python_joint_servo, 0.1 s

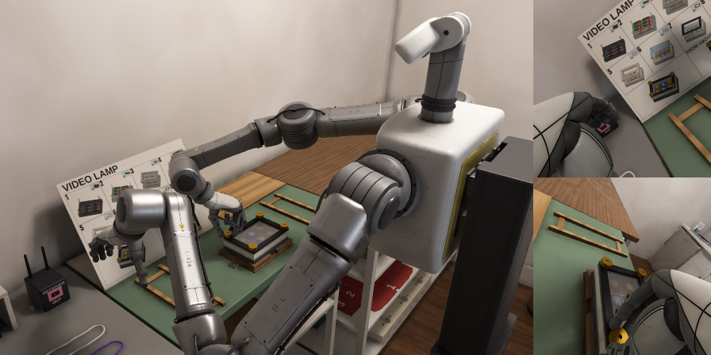R joints 88 -3 -96 35 -80 110 -5, 559 90 79, -1 -2 -100, -53 -85 2, 15, tips 16 33 134, 26 63 136, 7 66 135, -11 46 60. L joints 9 46 6 128 41 -93 25, 541 439 162, 0 0 -100, -100 0 0, 104, tips 7 24 126, 25 -126 126, 7 -126 127, -11 -127 123. Torso joints 797. Base. Camera -246 914 830, 56 -70 -45, -78 -63 1
right.servo_j([1.539, -0.056, -1.669, 0.607, -1.395, 1.911, -0.084])
right.gripper.move(0.015)
right.move_thumb(0.016, 0.033, 0.134)
right.move_index(0.026, 0.063, 0.136)
right.move_middle(0.007, 0.066, 0.135)
right.move_ring(-0.011, 0.046, 0.060)
left.servo_j([0.157, 0.807, 0.098, 2.227, 0.724, -1.621, 0.438])
left.gripper.move(0.104)
left.move_thumb(0.007, 0.024, 0.126)
left.move_index(0.025, -0.126, 0.126)
left.move_middle(0.007, -0.126, 0.127)
left.move_ring(-0.011, -0.127, 0.123)
torso.move(0.797)
base.move(0.000, 0.000, 0.000)

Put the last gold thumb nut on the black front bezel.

right.servo_j([1.480, -0.036, -1.651, 0.479, -1.164, 1.892, 0.296])
right.gripper.move(0.000)
right.move_thumb(0.013, 0.048, 0.129)
right.move_index(0.024, 0.055, 0.132)
right.move_middle(0.006, 0.057, 0.131)
left.servo_j([0.158, 0.808, 0.098, 2.226, 0.726, -1.622, 0.438])
left.move_thumb(0.007, 0.023, 0.126)
left.move_ring(-0.011, -0.126, 0.123)
